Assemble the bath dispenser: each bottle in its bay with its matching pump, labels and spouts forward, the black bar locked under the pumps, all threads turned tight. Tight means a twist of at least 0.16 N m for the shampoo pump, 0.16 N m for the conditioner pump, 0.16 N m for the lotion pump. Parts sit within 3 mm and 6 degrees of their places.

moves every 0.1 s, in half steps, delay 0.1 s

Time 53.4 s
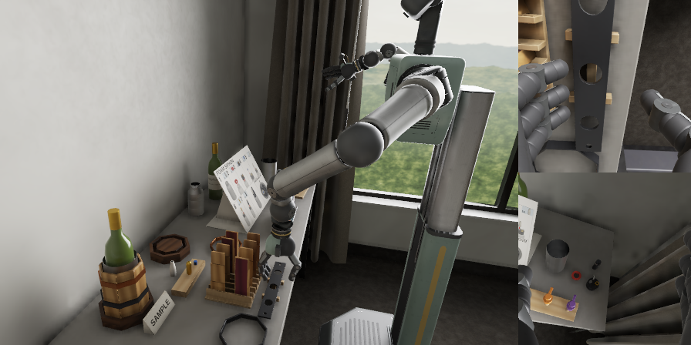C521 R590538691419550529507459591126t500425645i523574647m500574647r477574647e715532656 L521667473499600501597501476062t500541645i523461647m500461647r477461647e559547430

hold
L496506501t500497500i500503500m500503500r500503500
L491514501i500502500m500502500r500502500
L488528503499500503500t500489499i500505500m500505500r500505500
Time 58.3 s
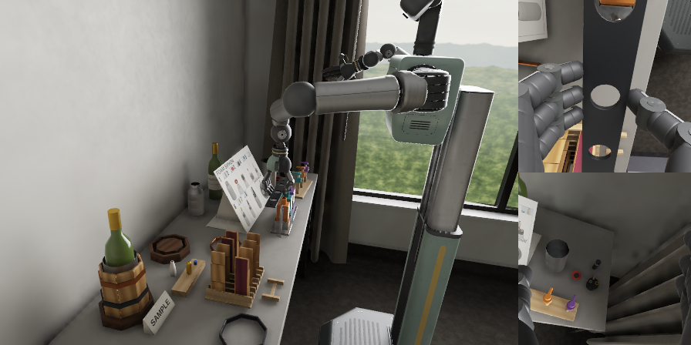C521 R590538691419550529507459591126t500425645i523574647m500574647r477574647e715532657 L523630557499600500597501476035t500528645i523475647m500475647r477474647e532532489

L509530597e519516608
L509534600
L508534595
L507530587
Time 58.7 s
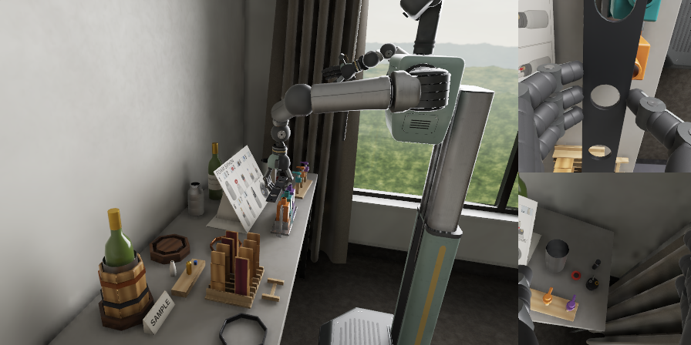C521 R590538691419550529507459591126t500425645i523574647m500574647r477574647e715532656 L525636579499600500597501476035t500528645i523475647m500475647r477474647e536536512

L507526572
L505516547
L505508526
L502502506
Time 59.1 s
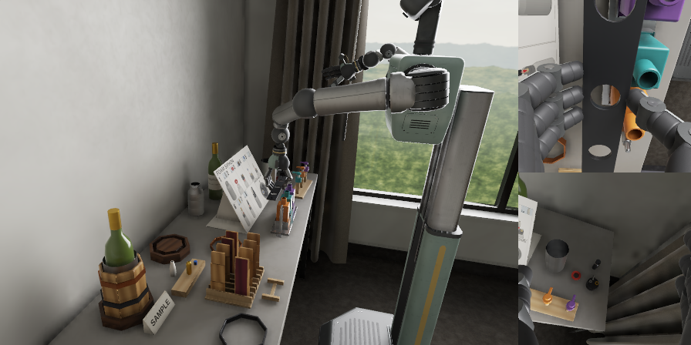C521 R590538691419550529507459591126t500425645i523574647m500574647r477574647e715531657 L526642596499600500597501476035t500528645i523475647m500475647r477474647e544541530

hold
L501496497
hold
hold
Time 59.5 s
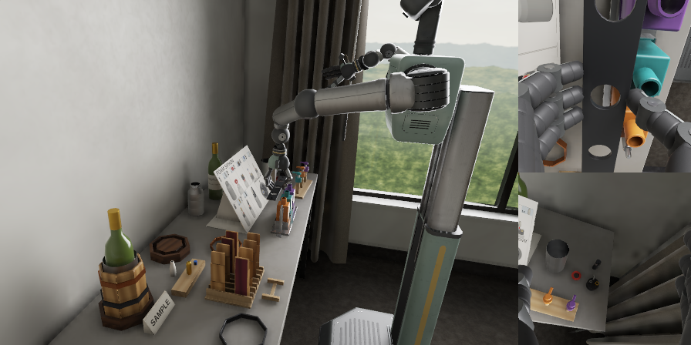C521 R590538691419550529507459591126t500425645i523574647m500574647r477574647e715531657 L526642597499600501597502476035t500528645i523475647m500475647r477474647e545541531

hold
hold
L502498496
hold
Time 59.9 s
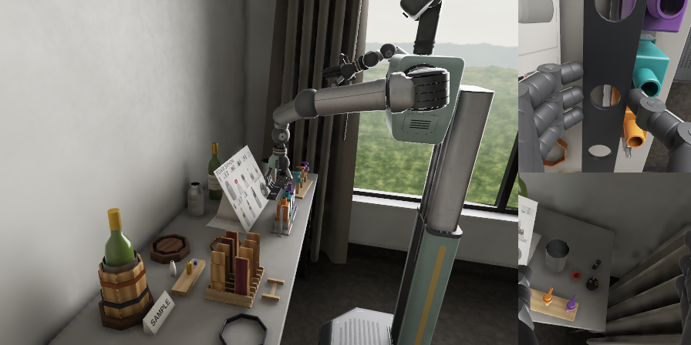C521 R590538691419550529507459591126t500425645i523574647m500574647r477574647e715531657 L526642597498600501597502476035t500528645i523475647m500475647r477474647e545541531

hold
L509500496
L518500495
L531500492499498503500
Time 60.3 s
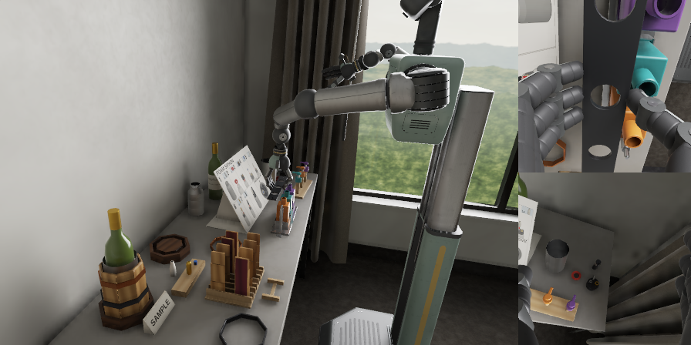C521 R590538691419550529507459591126t500425645i523574647m500574647r477574647e715531657 L527643597498600501597502476035t500528645i523475647m500475647r477474647e545542531

L540500488
L542504487
L534506490
L522506493
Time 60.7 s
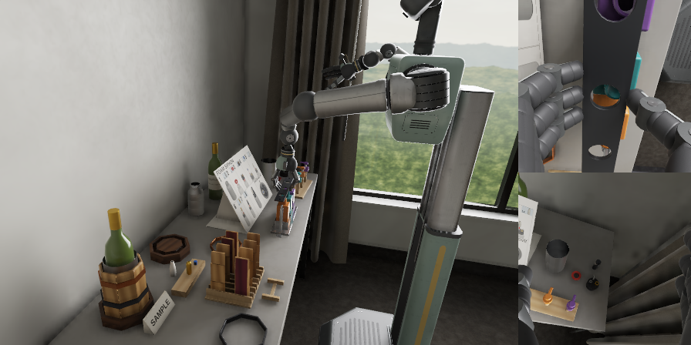C521 R590538691419550529507459591126t500425645i523574647m500574647r477574647e715531656 L535643595497600500597503477035t500528645i523475647m500475647r477474647e543543528

L509504496
hold
hold
hold
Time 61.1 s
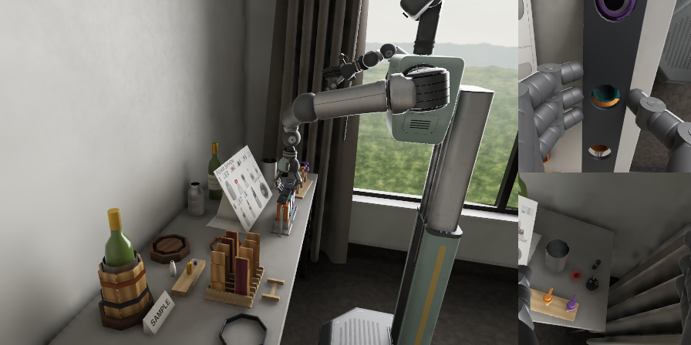C521 R590538691419550529507459591126t500425645i523574647m500574647r477574647e715531657 L537645595497600500597503477035t500528645i523475647m500475647r477474647e543544527

L502500496501500502500
L502502496
L502504496501500502500
L502506499
L502508499
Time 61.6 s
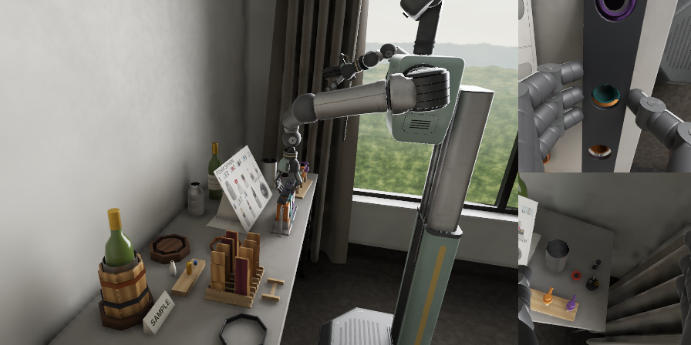C521 R590538691419550529507459591126t500425645i523574647m500574647r477574647e715531657 L537645594496600501597504477035t500528645i523475647m500475647r477474647e543544527

L502508499
L502508496
L502508496
L501508497
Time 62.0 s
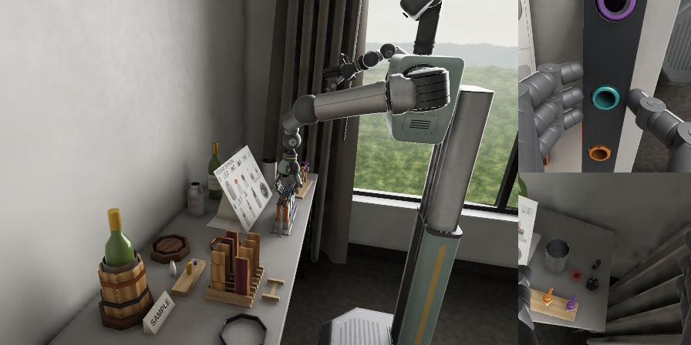C521 R590538691419550529507459591126t500425645i523574647m500574647r477574647e715531657 L537647595496600501597504477035t500528645i523475647m500475647r477474647e544546527

L501508497
L502508496
L502508499
L502508499
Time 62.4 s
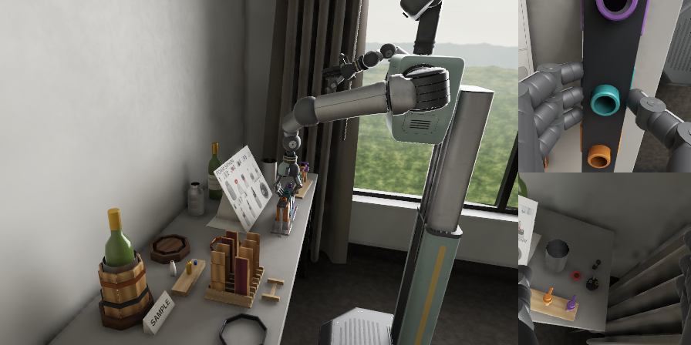C521 R590538691419550529507459591126t500425645i523574647m500574647r477574647e715531657 L537650594496600501597504477035t500528645i523475647m500475647r477474647e544547527

L502508496
L502506496
L502498496
hold
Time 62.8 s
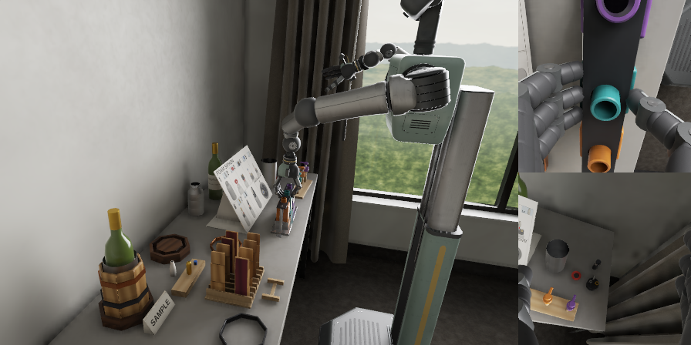C521 R590538691419550529507459591126t500425645i523574647m500574647r477574647e715531657 L536651595496600501597504477035t500528645i523475646m500475647r477474647e545548528

hold
hold
hold
hold
Lt500494498i500503499m500504499r500503499
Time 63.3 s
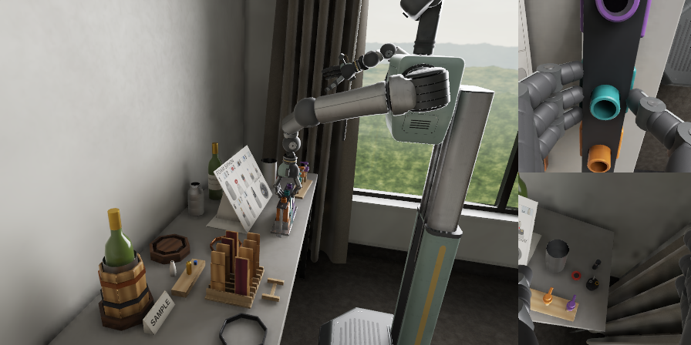C521 R590538691419550529507459591126t500425645i523574647m500574647r477574647e715531657 L537651594496600501597504477035t500528645i523475646m500475647r477474647e545548527

Lt500499500i500501500m500501500r500501500
Lt500501500i500499500m500499500r500499500
hold
Lt500501500i500499500m500499500r500498500
Li500499500m500499500
Lt500504500i500495500m500495500r500496500
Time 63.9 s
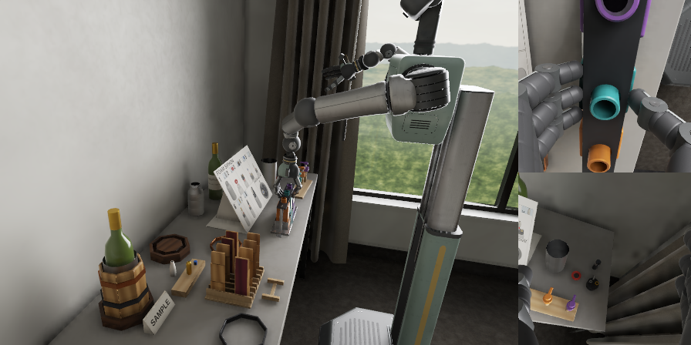C521 R590538691419550529507459591126t500425645i523574647m500574647r477574647e715531657 L537651594496600501597504477039t500530645i523473647m500473647r477473647e545548527

Lt500505500i500495500r500496500
Lt500506500r500496500
Lt500503500
Lt500501500
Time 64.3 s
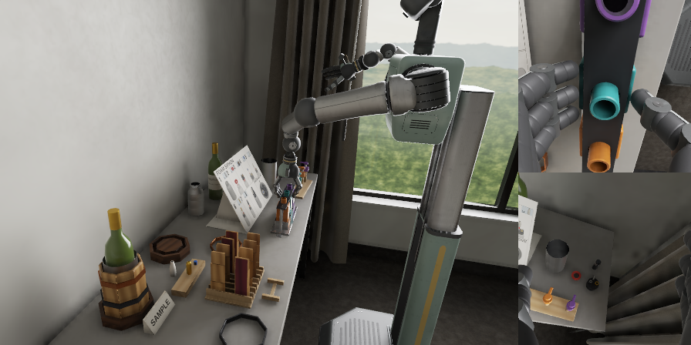C521 R590538691419550529507459591126t500425645i523574647m500574647r477574647e715531657 L537651594496600501597504477047t500533645i523469647m500469647r477469647e545548527

Lt500499500
R501502497503498498500 L503494498
R501510497507494493500 L502488496
R498526501516486485500t500503500i500497500m500497500r500497500 L499478491502498503500
R493552504532474472500t500506500i500494500m500494500r500494500 L493462483504498507500
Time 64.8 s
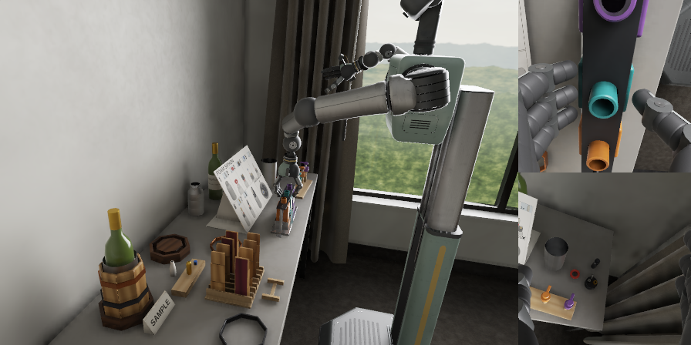C521 R590539691419552529504456590126t500425645i523574647m500574647r477574647e715531657 L537650594496600501597504477048t500534645i523468647m500468647r477468647e544547527

R488576508546462460500t500509500i500491500m500491500r500491500 L487452466508498512500
R484592513554450452500t500511500i500490500m500490500r500490500e466472539 L477452441512496518500
R483602514557440448500t500510500i500489500m500489500r500489500e455472549 L472456422517494522500e466510381
R483604511554434447500t500508500i500489500m500489500r500489500e448472551 L469460413519492526500e482540361
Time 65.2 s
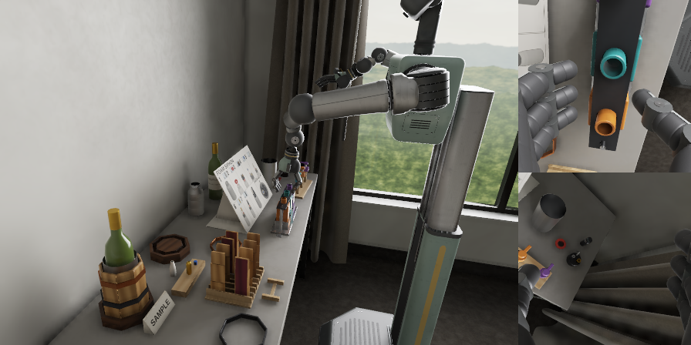C521 R588555694428564525467435569114t500433646i523564647m500564647r477564647e710526663 L534641587487599506597514480048t500534645i523468647m500468647r477468647e538543514

R485604510552430449500t500506499i500489499m500489499r500489499e439472553 L466462405520492527500e495540355
R484602513549428451500t500506499i500489499m500489499r500489499e432478553 L465462408522492529500e501514360
R486602514543426452500t500506500i500489500m500489500r500489500e423486554 L466464409520492527500e508496367
R487604516538422453500t500507499i500489500m500489500r500489500e416492551 L465464408515492523500e515488370
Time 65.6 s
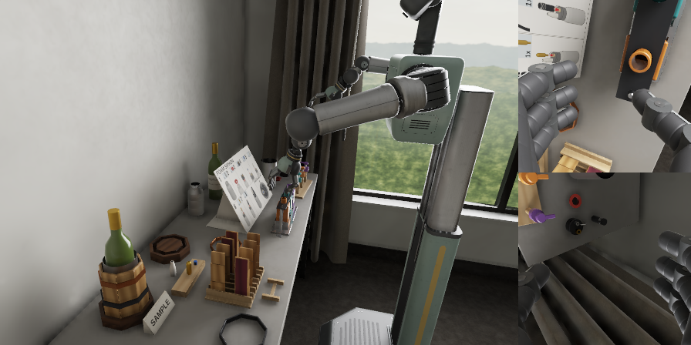C521 R584579697444580520420441513092t500442645i523551646m500551646r477551646e698520673 L525632568467592520593536490048t500534645i523468647m500468647r477468647e535549483

R484606515535416455500t500509499i500489500m500489500r500489500e408500549 L463462404510492519500e520478379
R483604514529416457500t500510500i500488500m500488500r500488500 L461462406506492516500e525472397
R483602514526414459500t500510500i500495500m500495500r500495500 L461460406501490512500e526470413
R483606514521410460500t500510500i500495500m500495500r500495500 L460458404497488509500e525466421
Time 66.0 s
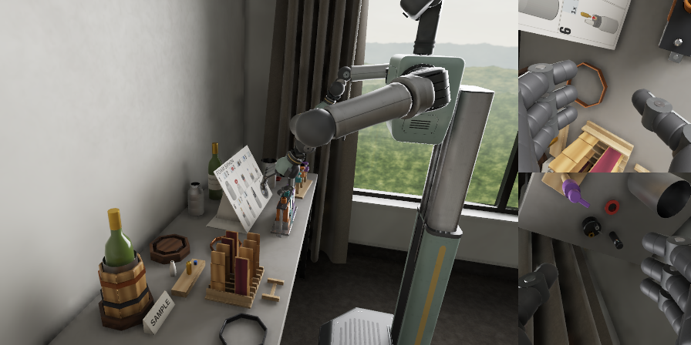C521 R581602700463592513418474450071t500450645i523538646m500538646r477538646e679520684 L517624549452584525587550499048t500534645i523468647m500468647r477468647e540544458

R483604514516408463500t500510500i500496500m500496500r500496500 L461460406494488506500e526466430
R484604513510408465500t500510500 L461460406494490506500e533468435
R484598513505412468500t500502500i500498500m500498500r500498500 L461460406494490506500e536468435
R488586511501420473500t500509499i500494499m500494499r500494499 L461460406493488504500
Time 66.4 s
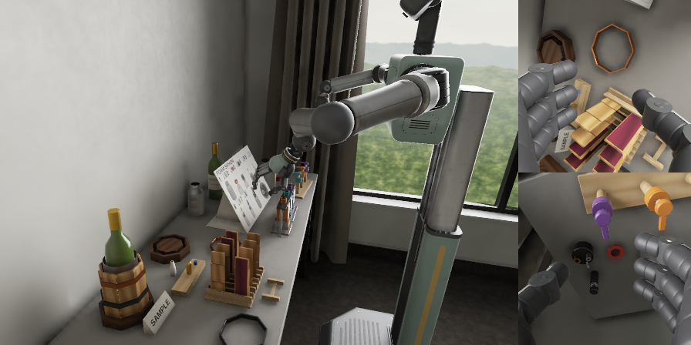C521 R577626704484599505466499406055t500460645i523533647m500533647r477533647e656527689 L508615528446582519584555504048t500534645i523468647m500468647r477468647e547537441

R491566508498438479500t500502500i500499500m500499500r500499500 L463460407493488504500
R493542504498460487500 L463460407492488506500
R498520501501478494500t500501500 L463458404492488506500
R502504499502492499500 L464458406493488504500
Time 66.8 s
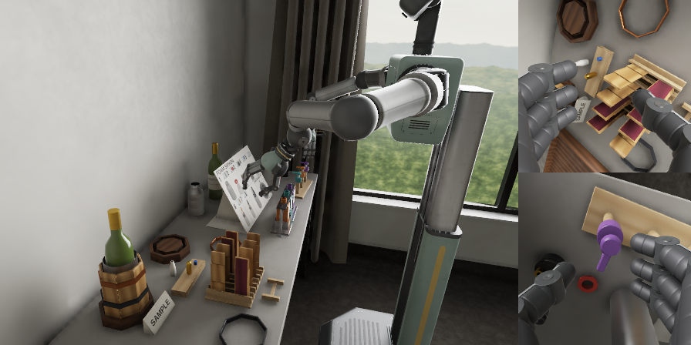C521 R575641706499600500512500401048t500465645i523531646m500531646r477531646e638534689 L499607508441580510581558508048t500534645i523468647m500468647r477468647e555531429

Rt500502500 L465460411493490504500e536476467
Re492500498 L467468421493490504500e527480475
L474474438495492503500
R500498500500500500500 L485484462497496502500
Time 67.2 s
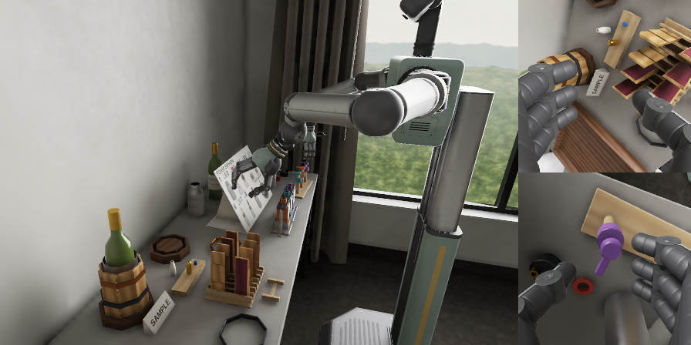C521 R575642706500600500516500401048t500466645i523531646m500531646r477531646e638535689 L491598489438579501578561512048t500534645i523468647m500468647r477468647e563527421

L494494480497498502500
L498494494498498501500
hold
R502498499
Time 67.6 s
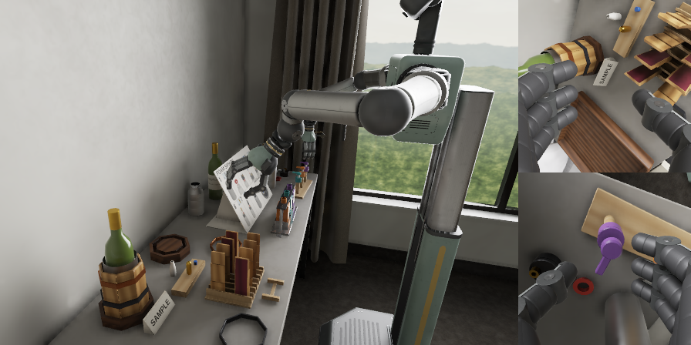C521 R575642706500600500516500401048t500466645i523531646m500531646r477531646e637534688 L489596484438578498577562512048t500534645i523468647m500468647r477468647e566526419

hold
hold
hold
R502496496
hold
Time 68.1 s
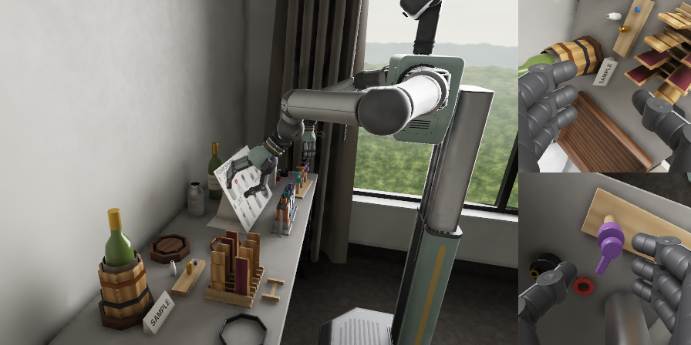C521 R575642706500600500516500401048t500466645i523531646m500531646r477531646e637534688 L489596484438578498577562512048t500534645i523468647m500468647r477468647e565526419

hold
hold
R503504498t500501500
R504512495i500499500m500499500r500499500
R504528495500498500500t500503500
